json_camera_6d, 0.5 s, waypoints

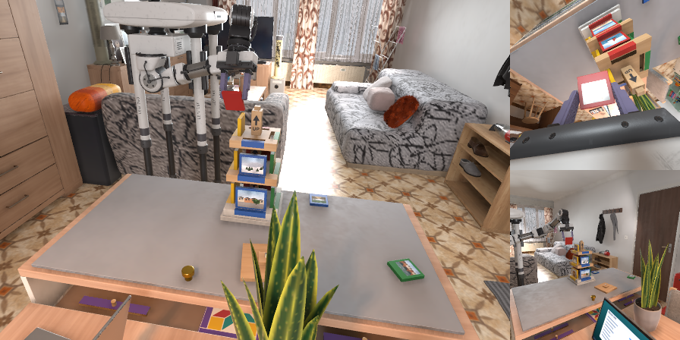R -62 -220 900, -10 99 6, 94 12 -33, 59. Base. Camera 568, 3 -89 -46
{"arm": {"position": [-0.062, -0.220, 0.900], "rotation": [0.330, -0.018, 0.944, 0.939, 0.115, -0.325], "gripper": 0.059}, "base": [0.000, 0.000, 0.000]}

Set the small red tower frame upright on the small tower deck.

{"arm": {"position": [0.015, -0.183, 0.892], "rotation": [0.095, 0.316, 0.944, 0.986, 0.102, -0.133], "gripper": 0.049}, "base": [0.001, 0.000, 0.000]}
